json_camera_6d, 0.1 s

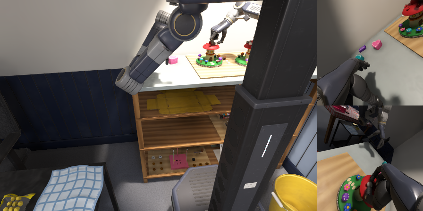R 349 -373 1101, -9 81 58, -93 13 -33, 6, tips 18 32 106, 18 62 109, 7 45 64, -11 42 57, -22 41 52. L 36 -253 971, 4 83 55, 11 54 -83, 96, tips 15 12 123, 21 -106 124, 4 -106 125, -13 -107 122, -28 -104 102. Base. Camera 1303, -3 -83 -55
{"right": {"position": [0.349, -0.373, 1.101], "rotation": [0.347, 0.573, -0.743, -0.933, 0.133, -0.333], "gripper": 0.006, "thumb": [0.018, 0.032, 0.106], "index": [0.018, 0.062, 0.109], "middle": [0.007, 0.045, 0.064], "ring": [-0.011, 0.042, 0.057], "little": [-0.022, 0.041, 0.052]}, "left": {"position": [0.036, -0.253, 0.971], "rotation": [0.993, -0.092, 0.076, 0.114, 0.545, -0.831], "gripper": 0.096, "thumb": [0.015, 0.012, 0.123], "index": [0.021, -0.106, 0.124], "middle": [0.004, -0.106, 0.125], "ring": [-0.013, -0.107, 0.122], "little": [-0.028, -0.104, 0.102]}, "base": [0.000, 0.000, 0.000]}

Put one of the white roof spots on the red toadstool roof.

{"right": {"position": [0.349, -0.373, 1.101], "rotation": [0.347, 0.572, -0.743, -0.933, 0.131, -0.335], "gripper": 0.011, "thumb": [0.018, 0.029, 0.106], "index": [0.018, 0.065, 0.108], "middle": [0.007, 0.044, 0.065], "ring": [-0.010, 0.042, 0.057], "little": [-0.021, 0.040, 0.053]}, "left": {"position": [0.036, -0.253, 0.971], "rotation": [0.993, -0.092, 0.076, 0.114, 0.546, -0.830], "gripper": 0.096, "thumb": [0.015, 0.012, 0.123], "index": [0.021, -0.106, 0.124], "middle": [0.004, -0.106, 0.125], "ring": [-0.013, -0.107, 0.122], "little": [-0.028, -0.104, 0.102]}, "base": [0.000, 0.000, 0.000]}
